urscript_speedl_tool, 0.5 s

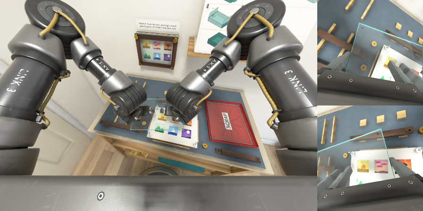R 74 489 328, -11 83 54, 99 14 -1, 110. L -88 488 328, 12 83 54, 99 -14 0, 110. Base. Head 0 53. Camera 595, 0 79 61, 100 0 0

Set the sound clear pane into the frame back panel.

speedl(in_tool([0.000, 0.000, 0.000, 0.00, 0.00, 0.00]), a=5) # right
rq_move(2) # right
speedl(in_tool([0.000, 0.000, 0.000, 0.00, 0.00, 0.00]), a=5) # left
rq_move(2) # left
set_base([-0.016, 0.000, -0.117])
set_head([0.00, 0.00])
